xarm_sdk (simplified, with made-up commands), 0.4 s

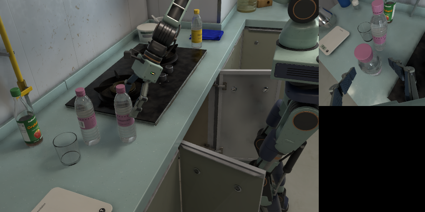R 547 437 945, 38 45 -81, 76 -65 0, 105. Camera 57 1193 1512, 37 -76 -54, -92 -39 -7
arm.set_servo_cartesian([547.4, 436.5, 945.3, -179.9, -35.9, 49.6])
arm.set_gripper_position(647)

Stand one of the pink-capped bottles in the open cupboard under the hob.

arm.set_servo_cartesian([557.0, 448.4, 933.8, -179.8, -36.3, 50.0])
